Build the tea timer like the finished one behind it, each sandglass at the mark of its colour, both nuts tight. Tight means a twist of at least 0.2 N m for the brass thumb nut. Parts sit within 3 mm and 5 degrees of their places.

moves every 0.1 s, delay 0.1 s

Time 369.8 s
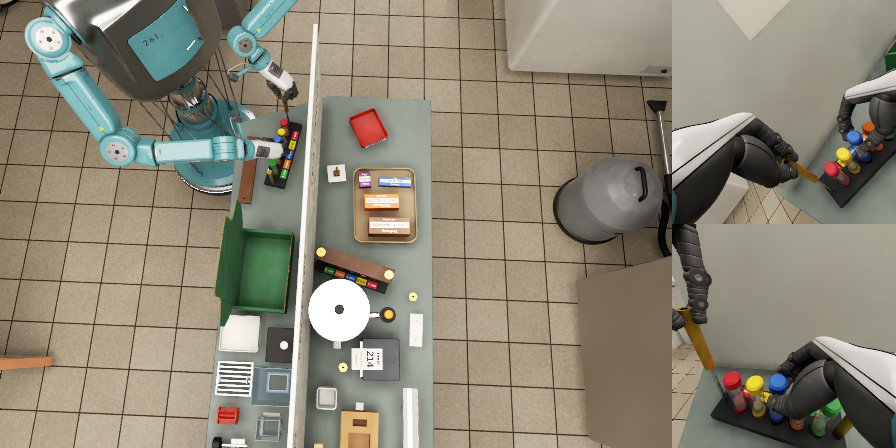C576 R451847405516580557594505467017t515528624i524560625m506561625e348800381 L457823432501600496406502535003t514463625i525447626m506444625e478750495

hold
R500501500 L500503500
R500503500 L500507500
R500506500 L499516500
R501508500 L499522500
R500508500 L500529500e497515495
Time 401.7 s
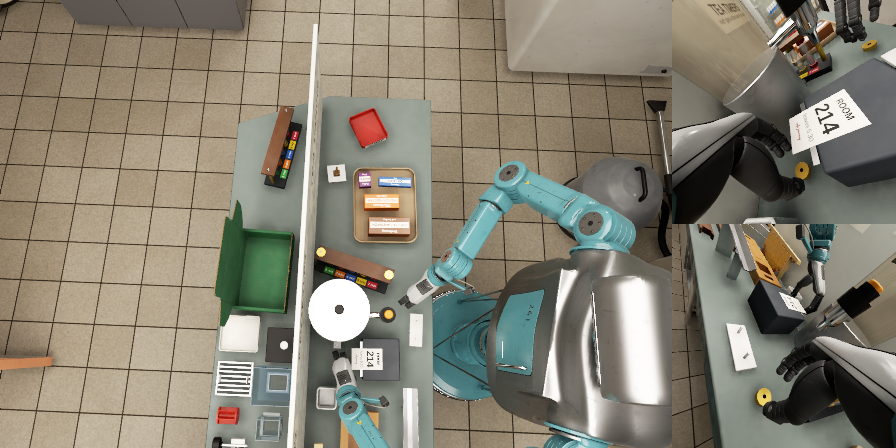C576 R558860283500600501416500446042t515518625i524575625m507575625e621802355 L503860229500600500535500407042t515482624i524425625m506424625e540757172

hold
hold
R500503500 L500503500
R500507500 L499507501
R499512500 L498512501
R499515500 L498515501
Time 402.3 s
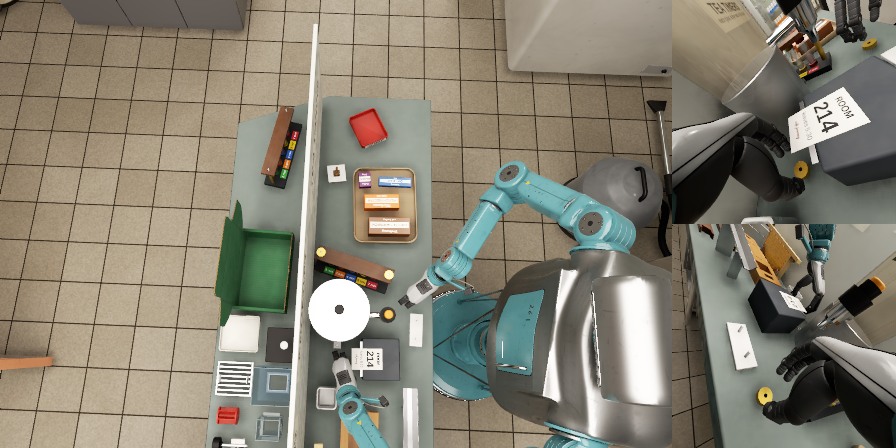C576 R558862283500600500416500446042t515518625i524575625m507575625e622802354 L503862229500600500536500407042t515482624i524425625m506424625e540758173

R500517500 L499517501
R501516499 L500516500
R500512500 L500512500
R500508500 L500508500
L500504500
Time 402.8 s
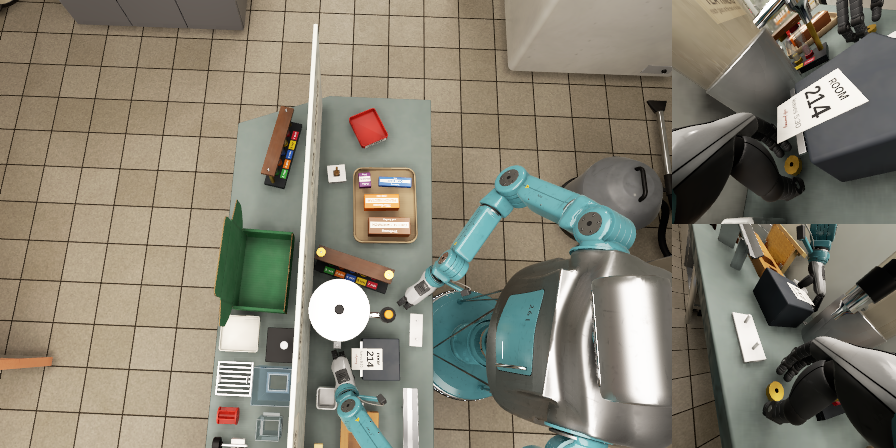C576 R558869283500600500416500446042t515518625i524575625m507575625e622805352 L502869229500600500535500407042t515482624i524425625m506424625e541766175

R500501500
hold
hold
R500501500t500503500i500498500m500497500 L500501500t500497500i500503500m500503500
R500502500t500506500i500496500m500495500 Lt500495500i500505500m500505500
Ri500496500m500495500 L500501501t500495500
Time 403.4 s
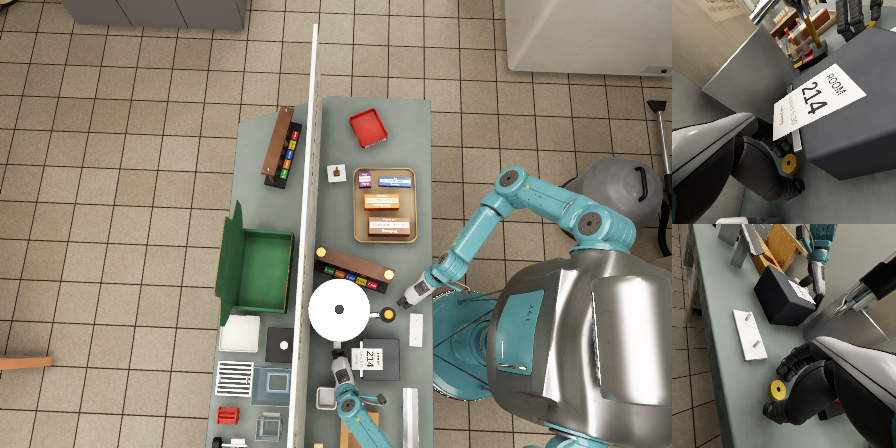C576 R558870283500600500416500446040t515519625i524575625m507574625e623805352 L502870229500600500536500407040t515481624i524426625m506426625e542767175

Rt500505500i500496500m500495500 Lt500495500i500505500m500505500
Rt500504500i500496500m500495500 Lt500496500i500505500m500505500
Rt500504500i500496500m500495500 Lt500496500i500505500m500505500
Rt500505500i500496500m500495500 Lt500496500i500505500m500505500
Rt500505500i500496500m500495500 Lt500496500i500505500m500505500
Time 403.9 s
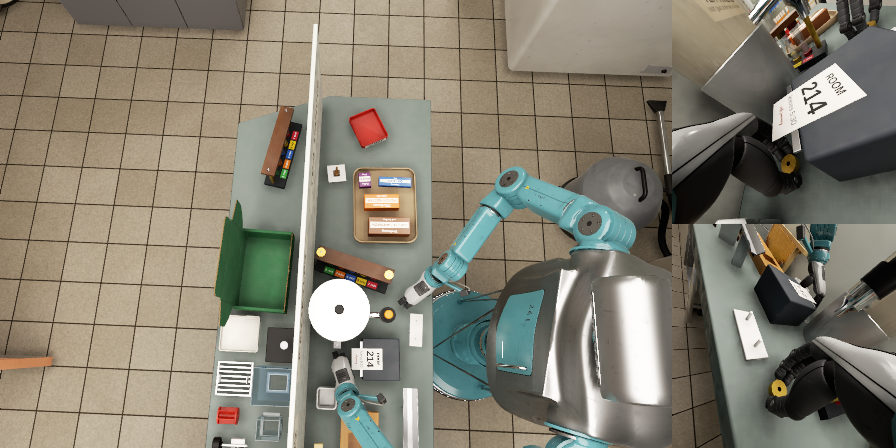C576 R558871283500600500416500446026t515527625i524568625m507566625e623805352 L502871230500600500536500407025t515474624i524434625m506433625e542767175

Rt500505500i500496500m500495500 Lt500496500i500505500m500505500
Rt500500499i500496500m500500499 Lt501500500i500501500m500501500
Ri500496500m500500499 Lt501494498i500502499m500502499
Ri500496500 Lt501487496i499504498m500504497
Ri500495500 Lt501483495i499507498m499507497
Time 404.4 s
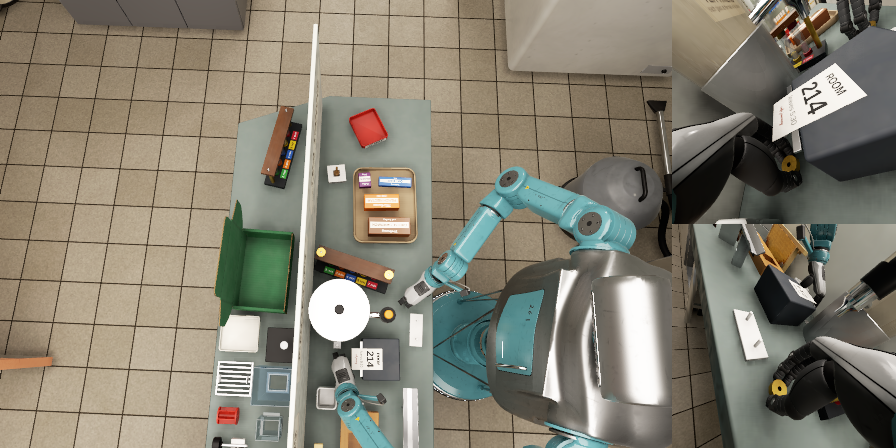C576 R558871283500600500416500446022t516527624i524563625m507565625e623805352 L502871230500600500536500407021t515472624i524437625m507436625e542767175

R500497500499500500500t500504500i499500500m500498500 L500498500t501485496i499507498
R500491501498501499500t500508499i499499499m500497499 L500496500i499508498
R499481502495503498500t500509498 L500490500m500508497
R499470504492505497500t500508498i499497499m500496499 L500482500
R501461509488507496500t501509498i499496499m499495498 L500472500
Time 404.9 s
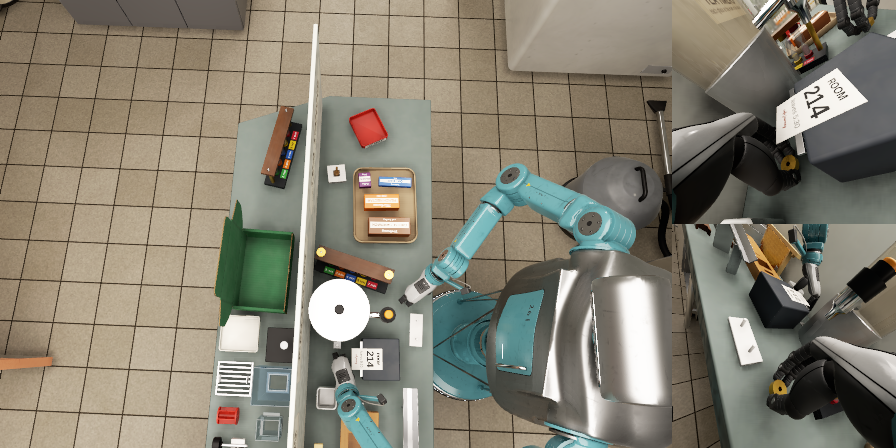C576 R558865283502600495414499448019t515529624i524562625m507565625e623804353 L502868229500600500536500407018t515470624i524438625m506437625e541766175

R502456517486508494500i499495499e507475528 L500464500
R504455525485509494500t501510497m499494497 L500457500
R504456532485509494500t500512497i499494498 L501453500e500459491
R506458536485509494500t500513496m500494498 L504456499502499498500e504465486
R506459537485508494500t500514496i499493498m500493498 L509463497505498497500e507475481
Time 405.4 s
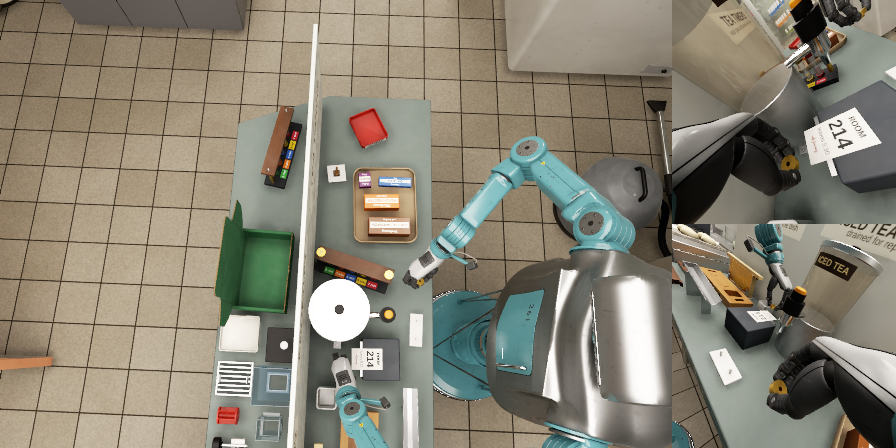C576 R560843294508595469407496463018t516530624i523562625m506564625e629791367 L503847230500600501536501407018t515470624i524438625m506437625e540748171

R507460538485508494500 L514474496508496496500e510489474
R507460538485509494500 L520484495511495494500
R506463535485509494500 L523490495513494492500
R505467531487507494500 L524492496515493492500
R504474525490505495500 L522492497515491492500
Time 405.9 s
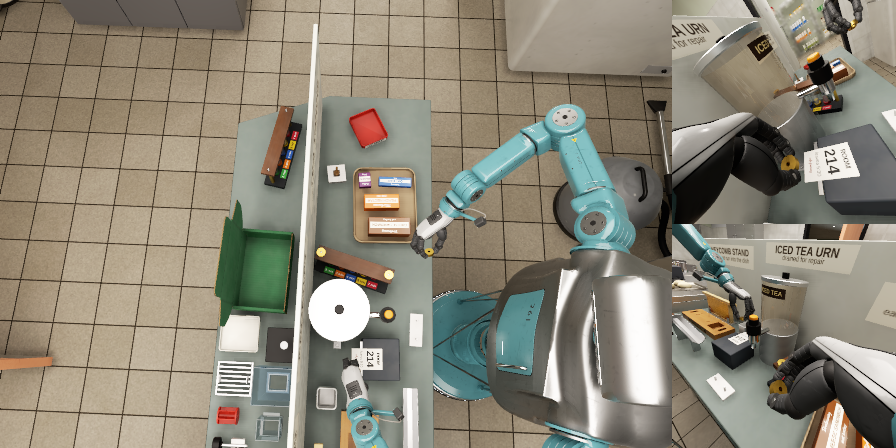C576 R564822312510583445402498478018t515530624i523561625m506564625e642770380 L512836228509598519544513411018t515470624i524438625m506437625e546743156

R503482516493504497500t500509498i500496499m500495498 L520490497514490492500
R502491508495502498500 L518488499513490492500
R501497504498501499500 L516487500513489492500
L514486500512488492500
L512485499511488492500
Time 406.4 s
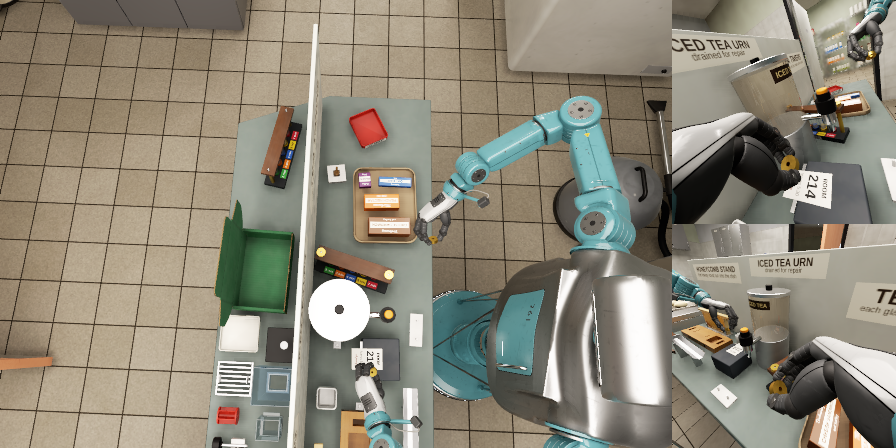C576 R565815319511577437401500483018t515529624i524561625m506564625e648763381 L522830228516588544562525426018t515470624i524438625m506437625e557752140

L509485499510487491500
L507485499509486491500
L506485500508486491500
L505486500506486491500
L504487500505485491500
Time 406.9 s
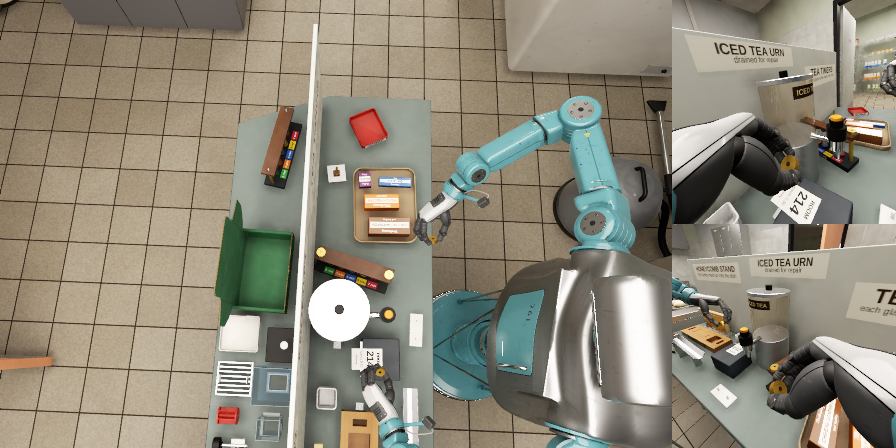C576 R565815318511577437401500483018t515529624i524561625m506564625e648763381 L527822229516577561582524448018t515470624i524438625m506437625e568757131

L505488501503485491500
L507490503501485491500
L509491505499486491500
L512493506497487491500
L513494506496489492500t500486496m500507497
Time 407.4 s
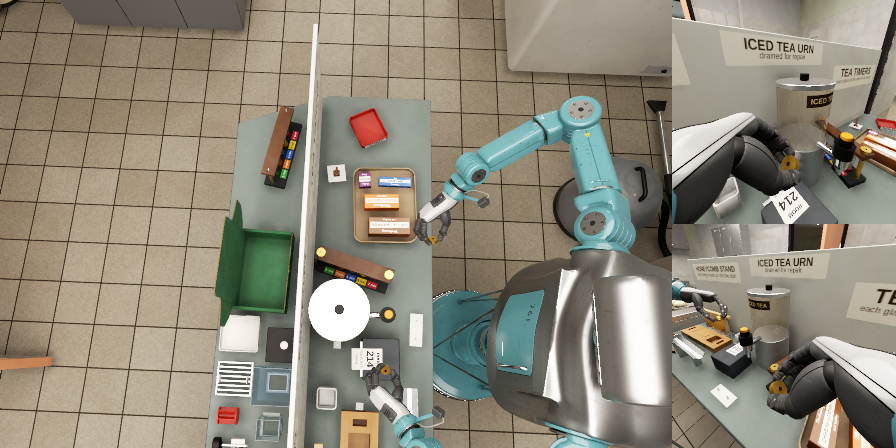C576 R565815318511577437401500483018t515529624i524561625m506564625e648763381 L530816230512574567596510472018t515470624i524438625m506437625e573759128

L512496506496492493500
L510498505496496495500
L506499503
L503500501499499499500
hold
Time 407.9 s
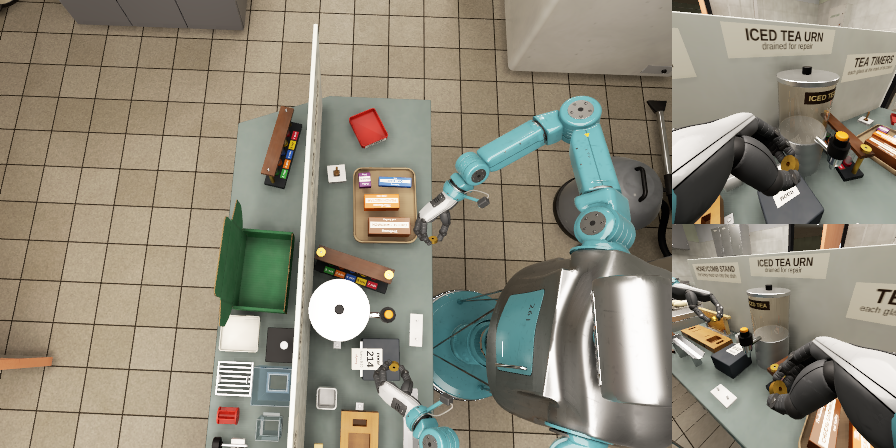C576 R565815318511577437401500483018t515529624i524561625m506564625e648763381 L535815232512577563598500482018t514470624i524438625m507436625e571760129

L500500500500500500500
hold
hold
B499498501
B499494504
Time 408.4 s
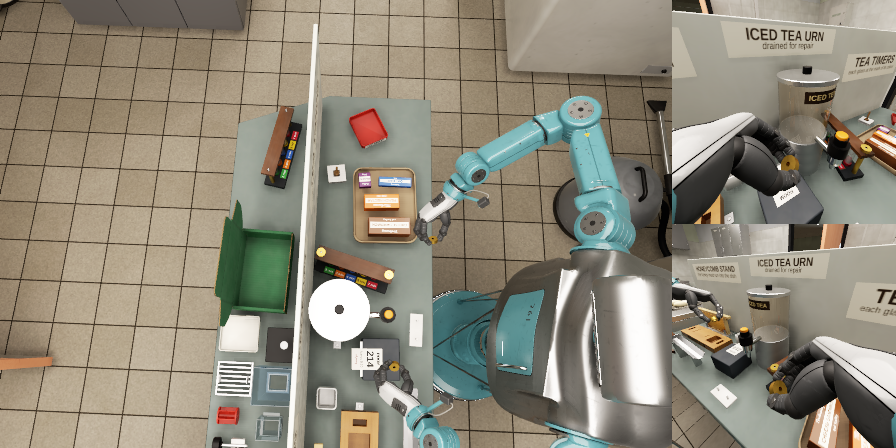C576 R565815318511577437401500483018t515529624i524561625m506564625e648763381 L535815232512577563598500482018t514470624i524438625m507436625e571760129

B498489506
B496484509
B495480511
B495476514
B494472516
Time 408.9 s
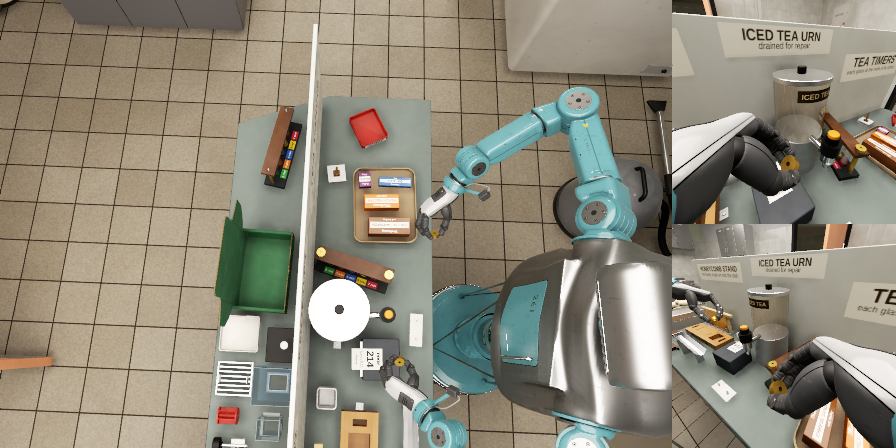C576 R567815323513577437402500480018t515529624i524561625m506564625e648763388 L539815236510577564599500485018t514470624i524438625m507436625e578760133

B493468518
B492464521
B491460523
Lt502486496 B490456525
B490453527
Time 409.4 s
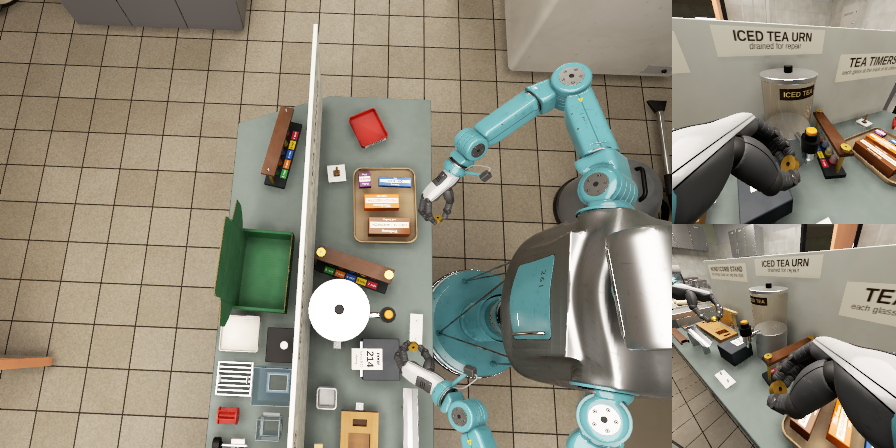C576 R570815335518577439404500472018t515529624i524561625m506564625e645763405 L549815246505576564600500493018t514470624i524438625m507436625e594760146

B489449529
R500500500 B488446531
B488443532
B488441534
B487438536
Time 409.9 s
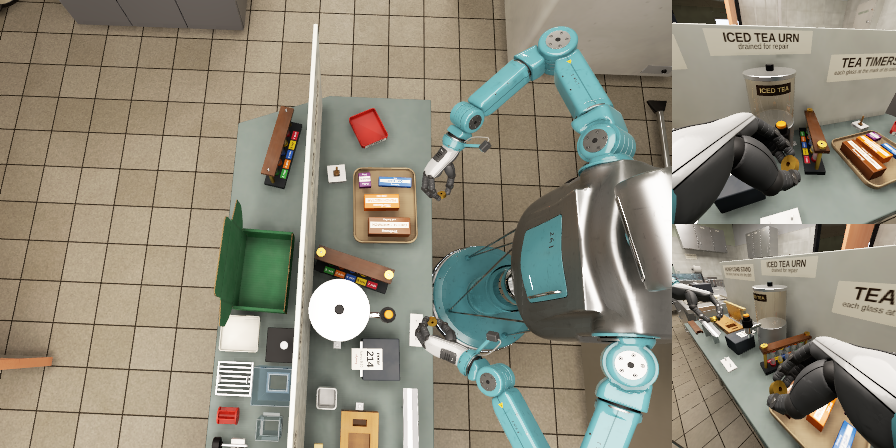C576 R573815353525577441408500461018t515529624i524561625m506564625e640763430 L563815263497577564600500505018t515470624i524438625m507436625e618760168

B487436537
B487434538
B486432539
B485430540
B485428540
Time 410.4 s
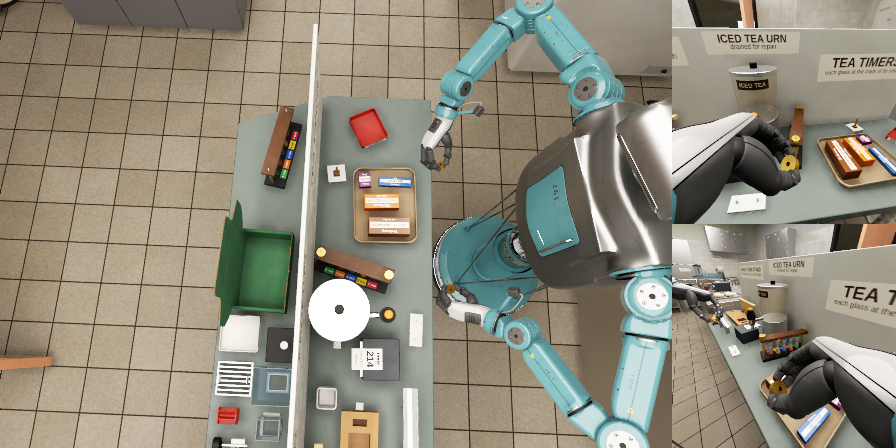C576 R573815376533577445414500448018t515529624i524561625m506564625e629763462 L576815285488577563598500519018t515470624i524438625m507436625e645760199

B486428541
B486427542
B485427542
B485426542
B485426542
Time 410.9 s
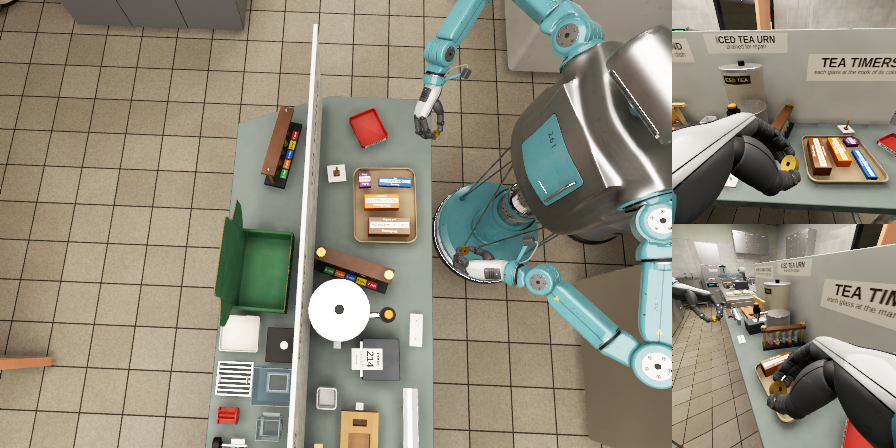C576 R570815401541577451423500436018t515529624i524561625m506564625e612763494 L588815312478577561594500534018t515470624i524438625m507436625e669760237

B485427542
B486428541
B486429541
B486429540
B486431539
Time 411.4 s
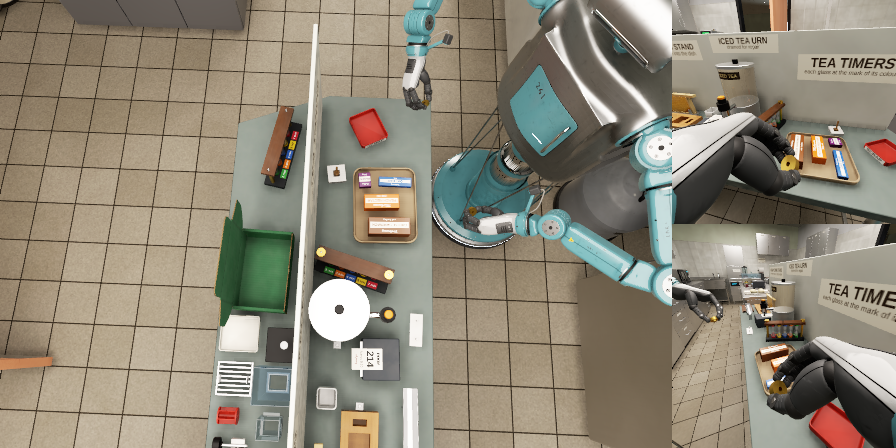C576 R563815425548577458435500424018t515529624i524561625m506564625e590763524 L595815340469577556587500549018t515470624i524438625m507436625e687760279

B486433538
B486435538
B487437536
B488439535
Lt503486496 B488442533
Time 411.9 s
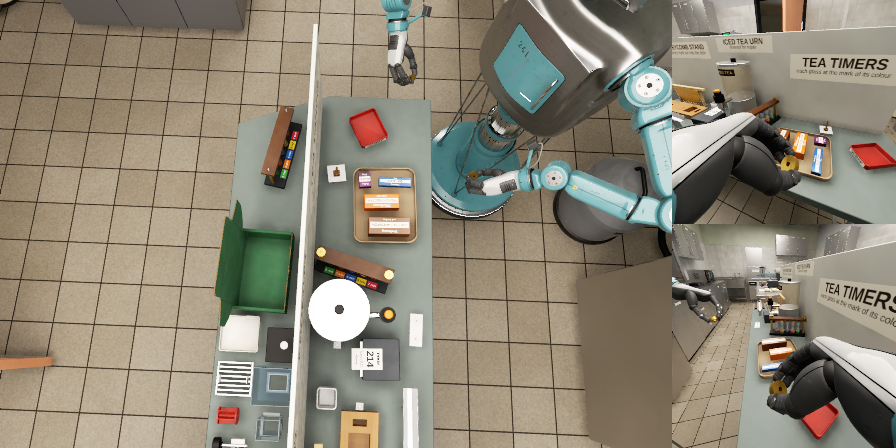C576 R554815446554577465446500416018t515529624i524561625m506564625e565763548 L597815366461577551580500561018t515470624i524438625m507436625e697760320

B488445532
B489448530
B489451528
B490454526
B491458524
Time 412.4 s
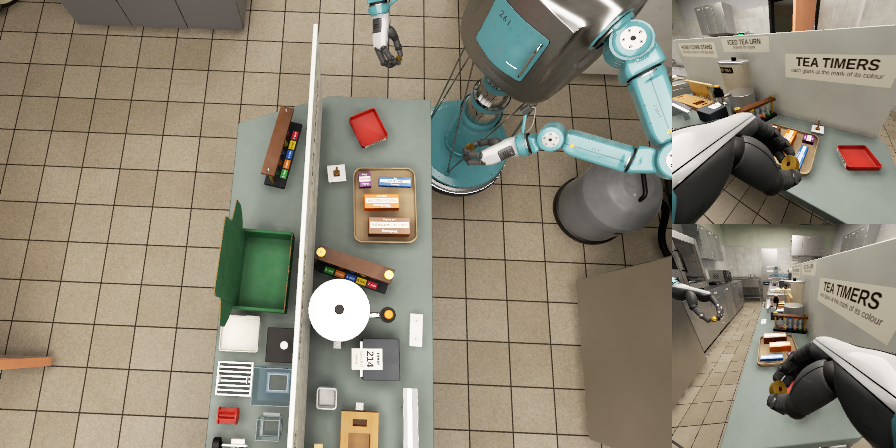C576 R544815462558577472456500410018t515529624i524561625m506564625e543763565 L596815387455577546572500569018t516471624i524438625m507437625e701760354

B492462521
B492466519
B493470517
B494474515
B495479513
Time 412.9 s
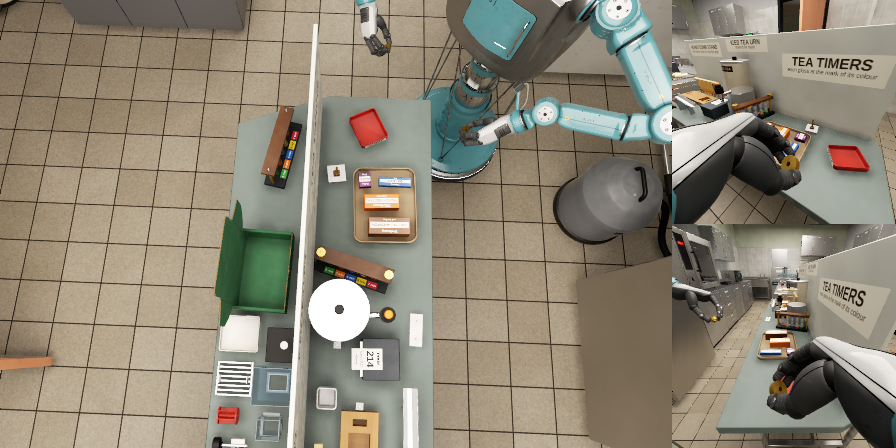C576 R536815472560577476463500407018t515529624i524561625m506564625e527763575 L594815401452577543567500575018t516471624i524438625m507437625e701760377

B496483510
Lt500486496i498508497 B497487507
B498492505
B499496503
B501496502
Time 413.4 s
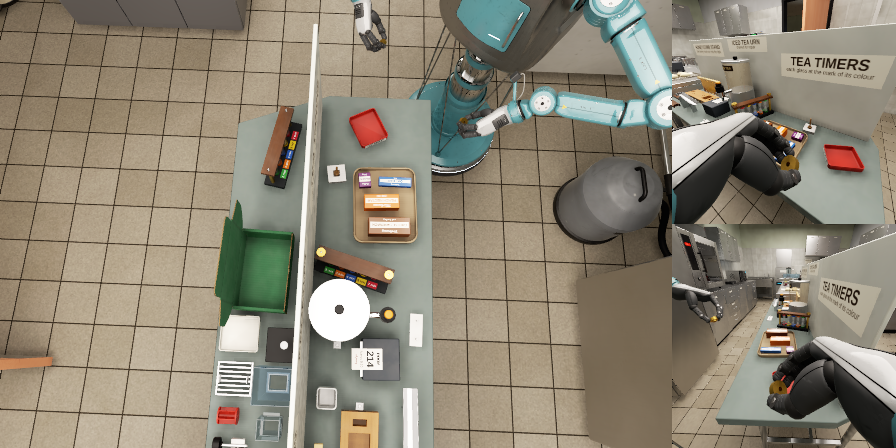C576 R533815475560577478466500406018t515529624i524561625m506564625e520763578 L593815407451577541564500577018t515471624i523438625m507437625e701760387

B502491505
B504483509
B505474514
B507465519
B509458523
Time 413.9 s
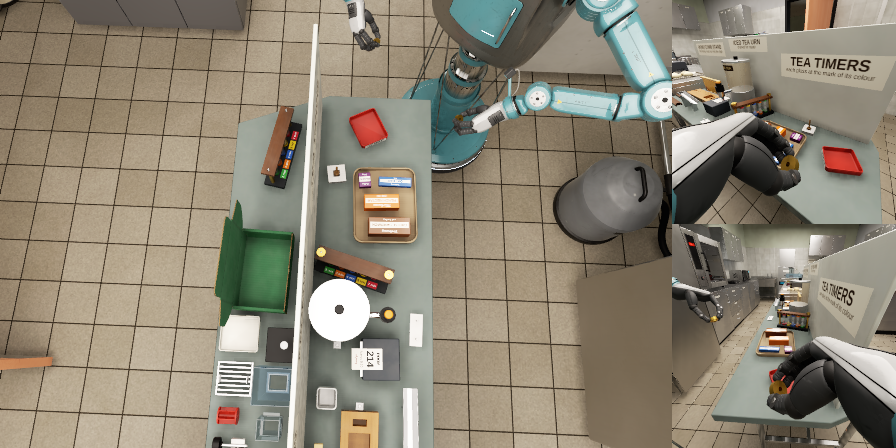C576 R525815477561577481470500405018t515529624i524561625m506564625e507763580 L588815411449576539561500579018t515471624i523438625m507437625e696760396

B511452526
B512447530
B514442533
B515438535
B515435536
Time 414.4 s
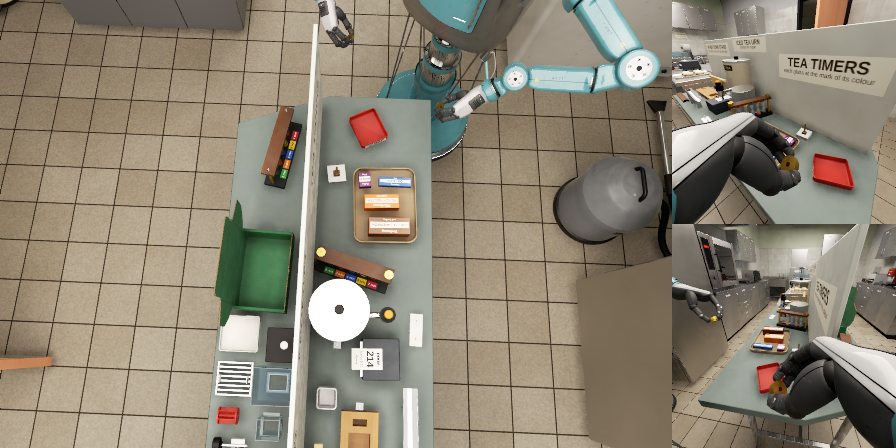C576 R505815480563577487480500402018t515529624i524561625m506564625e481763580 L575815421445576534553500585018t515471624i523438625m507437625e685760414

B516433537
B516432537
B516432538
B516433537
B515436536
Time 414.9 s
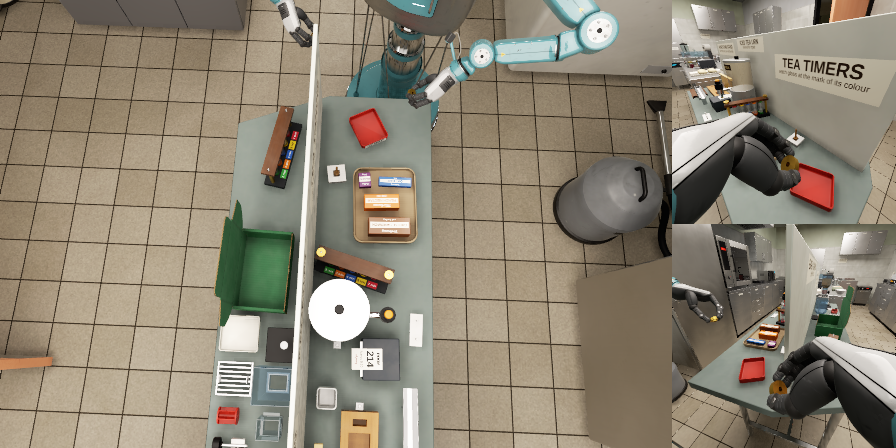C576 R477815481564577496494500400018t515529624i524561625m506564625e439763577 L554815432441577526540500592018t515471624i523438625m507437625e665760441

B514439534
B513443532
B512448529
B511454525
B509461522
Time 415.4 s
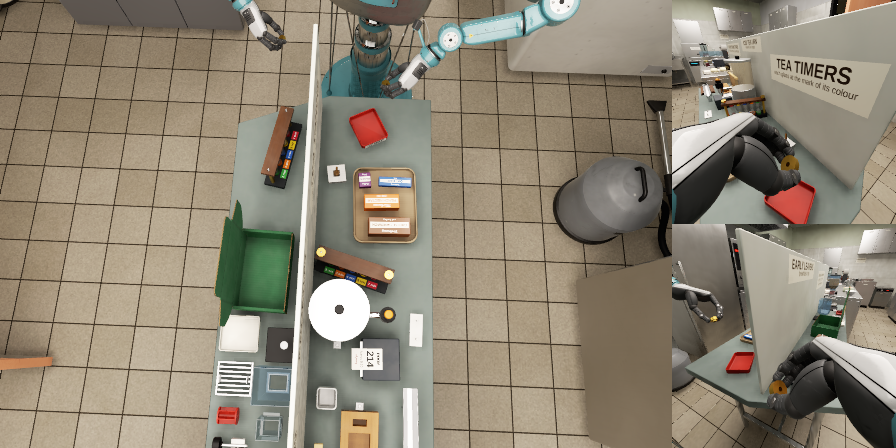C576 R452815478564577504506500400018t515529624i524561625m506564625e402763568 L535815439438577518528500596018t515471624i523438625m507437625e643760462

B507469518
B505476513
B503484509
B502492504
B501496504
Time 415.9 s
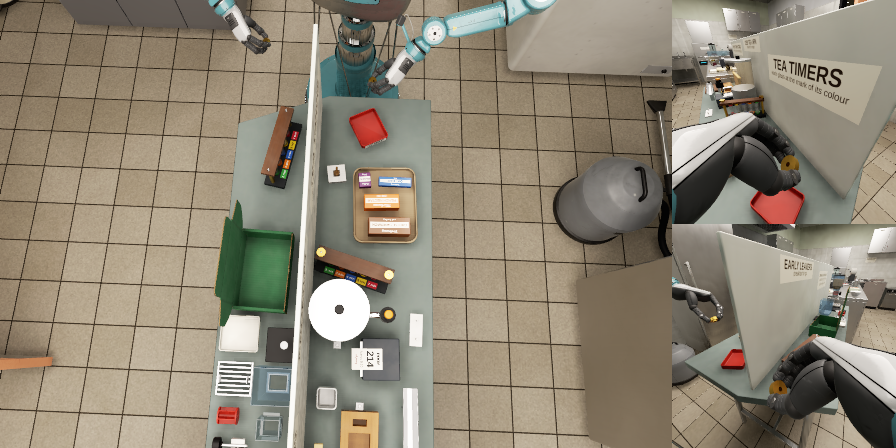C576 R442815476564577507512500401018t515529624i524561625m506564625e384763562 L526815441438577515523500597018t515471624i523438625m507437625e632760471

B500492510
B500485519
B502476529
B503468538
B503461546
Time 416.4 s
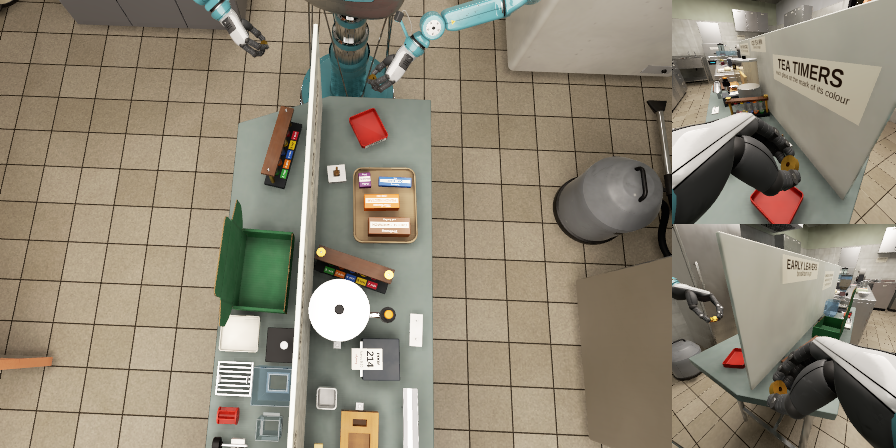C576 R440815473563577512518500402018t515529624i524561625m506564625e377763557 L526815444436577511517500599018t515471624i523438625m507437625e629760479

B504456553
B505451559
B506446565
B507442571
B507438575
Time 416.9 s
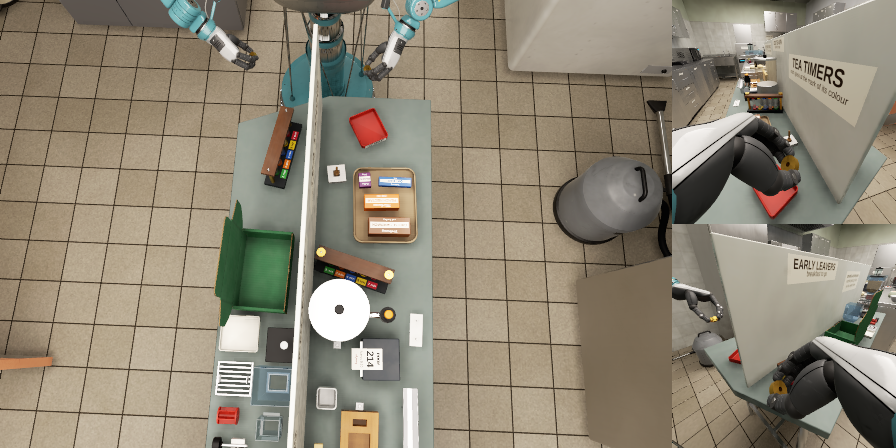C576 R432815462559577525539500408018t515529624i524561625m506564625e354763531 L522815452436577497495500600018t515471624i523438625m507437625e616760508

B507436578
Rt500510497i499495498m501496498 B508435580
Rt500509497 B509434581
Ri499496498 B509434581
B508435580
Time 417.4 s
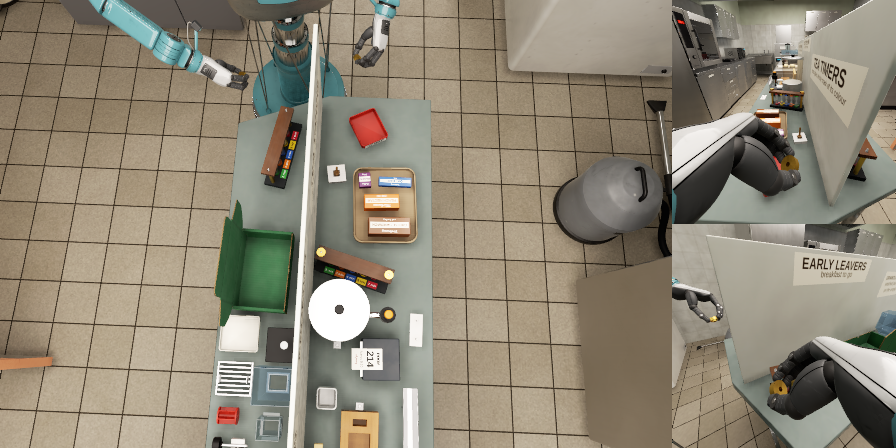C576 R425815444549577542565500424018t515529624i524561625m507564625e330763488 L514815462440577478465500594018t515471624i523438625m507437625e588760543

Rt501512497i499495498m499495498 B507437578
Rt501513496m499494498 B507439574
Rt502514496i499494498m499493498 B507443569
B506447564
B505452559
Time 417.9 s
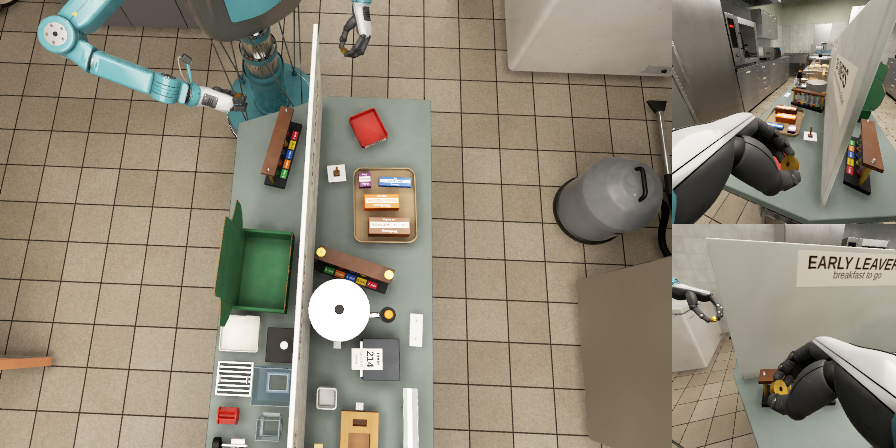C576 R424815426535577554584500445018t515530624i524561624m506564625e321763441 L504815468448577462440500580018t515471624i523438625m507437625e552760567

Rt501513497 Li499507498m499507498 B504458552
Rt501514496 B503465544
Rt501513497 B502471535
Rt501509498i499496499m500495498 B501478526
B501485517
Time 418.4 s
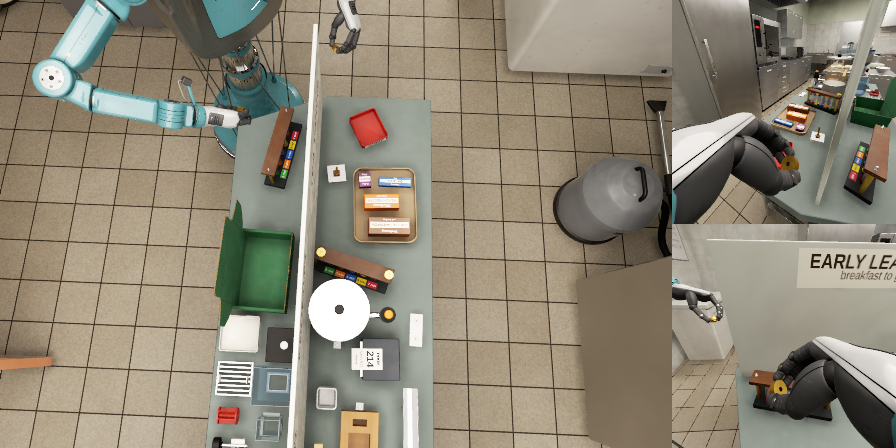C576 R426815415525577559592500460018t515530624i524561624m506564625e322763410 L498815471456577453427500569018t515471624i523438625m506437625e526760577

B500493509
B499495506
B497489512
B494478523
Rt500510497 B491466534
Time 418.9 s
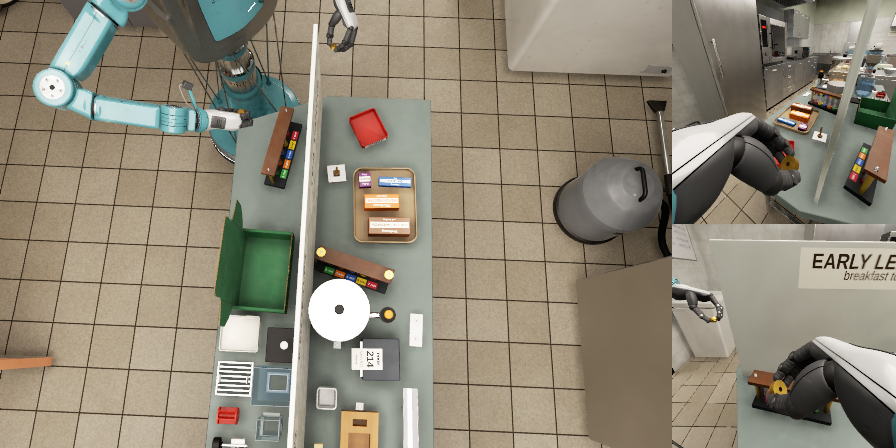C576 R427815414522577560594500465018t515529624i524561625m506564625e322763402 L496815473458576451424500565018t515471624i523438625m506437625e518760579

B490456544
B488449552
B487443559
B486438564
B486436566
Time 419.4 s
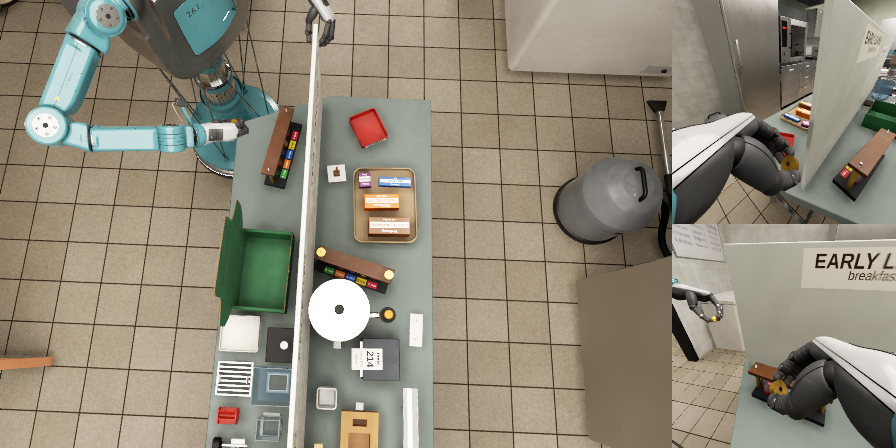C576 R422815405511577563599500483018t515529624i524561625m506564625e322763377 L479815476468576444413500550018t515471624i523438625m506437625e484760585

Rt501512497i499495499m500494498 B486435566
Rt501513496i499494498m500493497 B487436565
Rt501512497m500494498 B487440563
Rt501513496m500493497 B488445557
Rt501514496i499494498 B489452550
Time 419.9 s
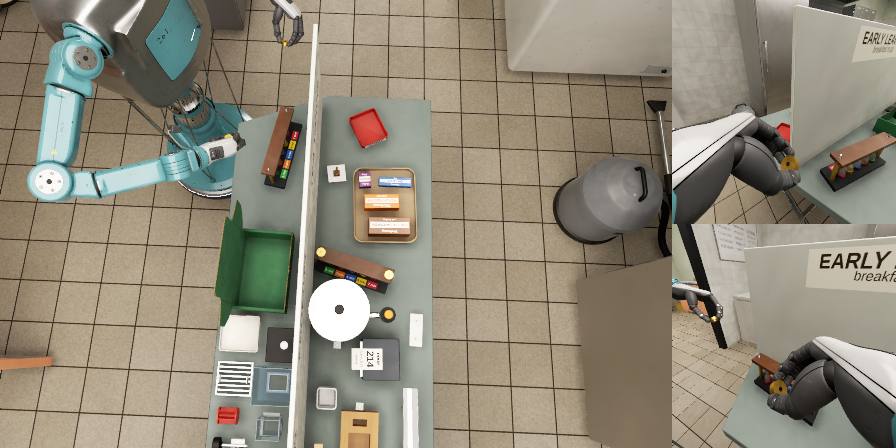C576 R418815392494577564600500510018t515530624i524561625m507564625e331763336 L454815476484577438403500525018t515471624i523438625m506437625e426760581

Rt501513496 B491460542
Rt501509498i499496499m500495499 B493469532
B495479521
B497491510
Rm499495498
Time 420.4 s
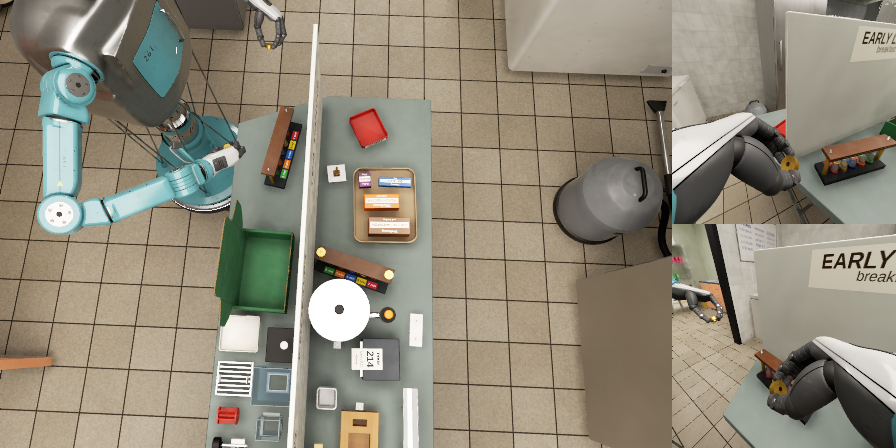C576 R418815386487577563598500520018t515529624i524561625m507564625e337763322 L445815473490577437401500515018t515471624i523438625m506437625e407760576

hold
hold
hold
hold
hold
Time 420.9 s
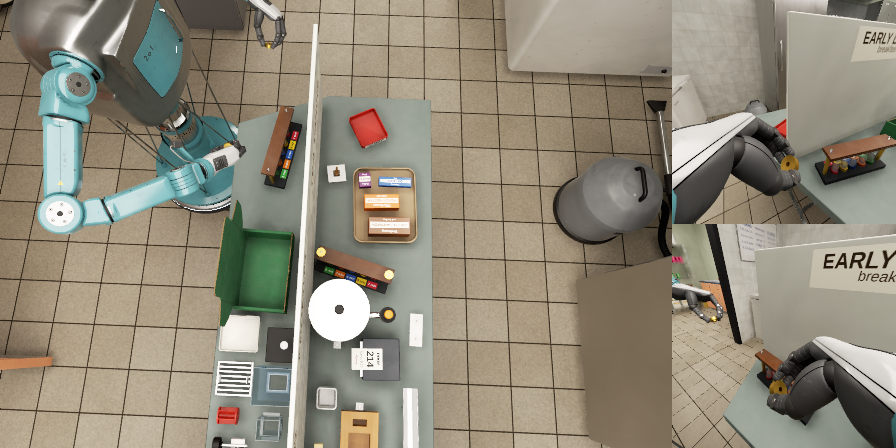C576 R418815387487577563598500520018t515529624i523561625m506564625e337763322 L445815474490577436401500515018t515471624i523438625m506437625e406760576

R501500500500498499500 L501501497502499500500
R502501499499496498500 L502502491504498500500
R504502499498493497500 L504504482507496500500
R507502499498490495500 L506506476511494501500
R509503499497487493500 L508507469514492501500
